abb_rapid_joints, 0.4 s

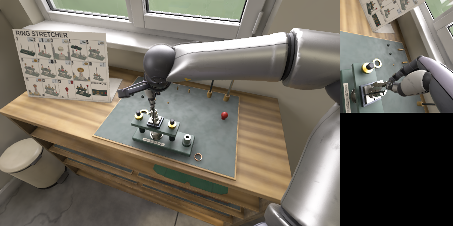R joints 142 34 55 112 98 59 -113, 481 -36 989, -6 0 -100, 99 9 -6, 0, tips 13 33 105, 14 45 106, 6 37 56, -8 35 49. Torso joints 666. Base. Head -12 49. Camera 127 -18 1337, 65 -14 -75, -21 -98 0
MoveAbsJ [142.4,33.9,54.9,112.3,97.9,59.0,-112.9], vmax, fine, tool0;
g_MoveTo 0.0;
Set_thumb [12.5,32.8,104.9];
Set_index [14.2,45.2,105.9];
Set_middle [5.6,37.5,56.0];
Set_ring [-8.2,34.9,49.3];
Set_torso [666.2];
Set_base [0.0,0.0,0.0];
Set_head [-12.1,48.5];

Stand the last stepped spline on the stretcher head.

MoveAbsJ [142.4,33.6,54.6,112.5,97.7,59.2,-111.8], vmax, fine, tool0;
g_MoveTo 0.2;
Set_thumb [14.5,39.9,102.9];
Set_index [15.1,38.2,104.0];
Set_middle [5.6,37.6,56.0];
Set_base [-0.1,-0.1,0.0];
